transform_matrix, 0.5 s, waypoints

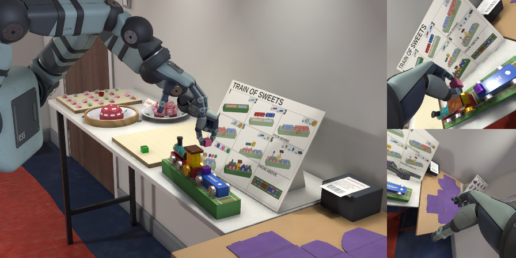R 550 -90 328, 0 0 -100, 100 0 0, 81, tips 13 -10 103, 18 89 104, 3 90 105, -11 90 102. L 583 156 166, -1 1 -100, -73 -68 0, 9, tips 13 -24 104, 13 -53 105, 6 -38 53, -8 -36 47. Base. Camera 729 -1238 685, -12 94 -33, 99 13 1
right matrix: 0.000 1.000 -0.002 0.550 1.000 0.000 -0.001 -0.090 -0.001 -0.002 -1.000 0.328; gripper: 0.081; thumb: 0.013 -0.010 0.103; index: 0.018 0.089 0.104; middle: 0.003 0.090 0.105; ring: -0.011 0.090 0.102
left matrix: 0.682 -0.732 -0.010 0.583 -0.732 -0.682 0.007 0.156 -0.012 0.003 -1.000 0.166; gripper: 0.009; thumb: 0.013 -0.024 0.104; index: 0.013 -0.053 0.105; middle: 0.006 -0.038 0.053; ring: -0.008 -0.036 0.047
base: 0.000 0.000 0.000

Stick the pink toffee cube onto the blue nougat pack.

right matrix: 0.000 1.000 -0.002 0.550 1.000 0.000 -0.002 -0.090 -0.002 -0.002 -1.000 0.328
left matrix: 0.574 -0.819 -0.005 0.605 -0.819 -0.574 -0.001 0.096 -0.002 0.004 -1.000 0.114; gripper: 0.000; thumb: 0.014 -0.035 0.101; index: 0.015 -0.042 0.102
base: 0.000 0.000 -0.001
